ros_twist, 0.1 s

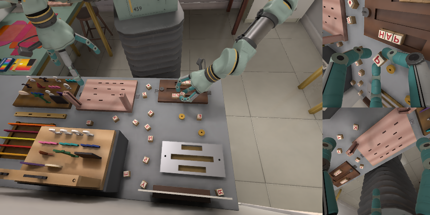R 380 -280 281, 0 0 -100, -99 -17 0, 142, tips 0 -82 147, 71 41 147, -71 41 147. L 449 77 92, -18 -60 -78, -42 77 -49, 25, tips 0 20 147, 16 -9 145, -19 -11 146. Base. Camera 812 -42 640, -49 3 -87, 18 98 -7

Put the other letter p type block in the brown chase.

right_twist: {linear: {x: 0.000, y: 0.000, z: 0.000}, angular: {x: 0.00, y: 0.00, z: 0.00}}
right_gripper: {position: 0.142}
right_thumb: {thumb_x: 0.000, thumb_y: 0.000, thumb_z: 0.000}
right_index: {index_x: 0.000, index_y: 0.000, index_z: 0.000}
right_middle: {middle_x: 0.000, middle_y: 0.000, middle_z: 0.000}
left_twist: {linear: {x: -0.038, y: 0.073, z: -0.051}, angular: {x: 0.23, y: 0.83, z: 1.05}}
left_gripper: {position: 0.009}
left_thumb: {thumb_x: 0.000, thumb_y: 0.000, thumb_z: 0.000}
left_index: {index_x: 0.000, index_y: 0.000, index_z: 0.000}
left_middle: {middle_x: 0.000, middle_y: 0.000, middle_z: 0.000}
cmd_vel: {linear: {x: 0.000, y: 0.000}, angular: {z: 0.00}}
